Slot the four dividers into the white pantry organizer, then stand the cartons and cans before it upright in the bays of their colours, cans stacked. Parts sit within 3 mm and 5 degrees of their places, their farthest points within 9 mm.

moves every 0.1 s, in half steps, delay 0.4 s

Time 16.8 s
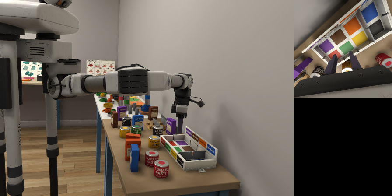C511 R548593521499600501485500401037e498527446

R472492604502534499500
R469492603502534499500
R469492603500534500500
R469492603500534500500
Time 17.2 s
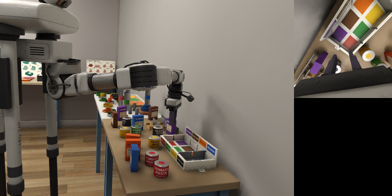C511 R541591543499600500460500409037e506525461

R469492603500534500500
R471494602502532499500
R472496604502532499500
R472506600502534499500
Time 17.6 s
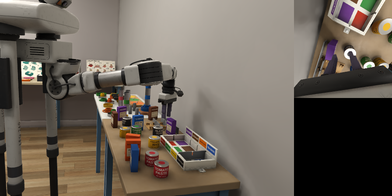C511 R535589566500600500438500422037e510523480

R473518594500534500500
R479532574500536500500
R484542553502536499500
R492540529502528499500
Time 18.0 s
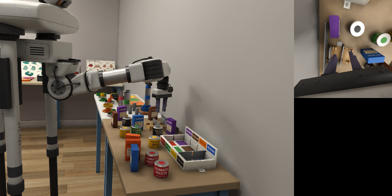C511 R529588588500600500421500439037e511522500

R499532513500520500500
R499518503500510500500
hold
hold
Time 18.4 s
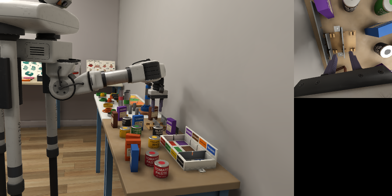C511 R525594605500600500407500462037e510526516

hold
hold
hold
hold
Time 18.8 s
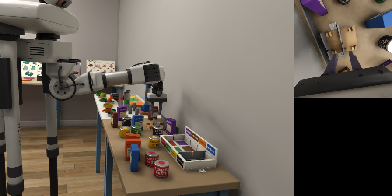C511 R524598606500600500404500471037e510528518

R502504492500502500487
R502510484
R501516483
R500522486
R502526492
R502528496
R500530500
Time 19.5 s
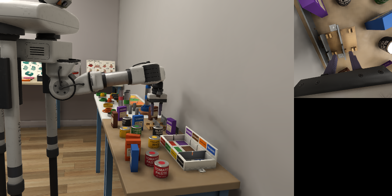C511 R524599605501600500404501472031e510528517

R498532501500500500476
R500524500
R503512501
hold
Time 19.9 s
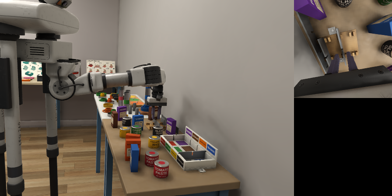C511 R525604603500600500404500472024e511530515

hold
R500500500
hold
hold
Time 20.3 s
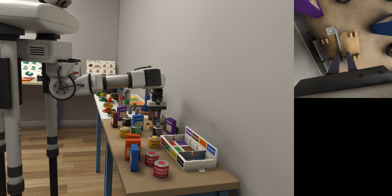C511 R525609603500600500404500472014e511533516

R500486500
R500470500
R501448497500490500500
R502430492498480501500
R504424481497470502500
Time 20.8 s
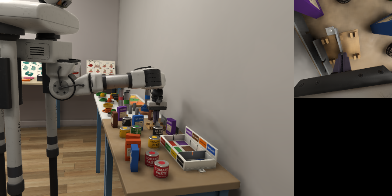C511 R525609603500600500404500472003e511533516

R508428468497464502500
R510438453497462502500
R515450438497462502500
R521466422497460502500
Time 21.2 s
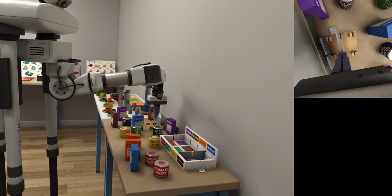C511 R525599602500600500406500465003e511528514

R525480410497460502500
R527492402494462502500
R528500393494464502500
R530506392497464502500
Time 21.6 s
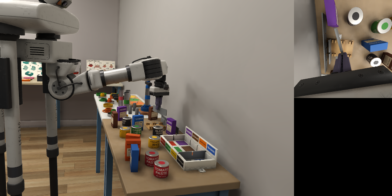C511 R527585592499600498419498441003e511521506

R530506392497462502500
R528506393497462502500
R527506392497462502500
R529506390494462502500
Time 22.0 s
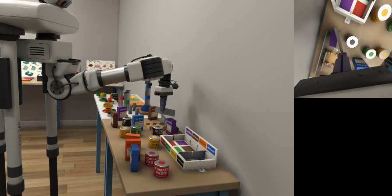C511 R532583571499600494440495420003e511520488

R530506392494464502500
R529508395497466502500
R529512395497466502500
R527520399497466502500
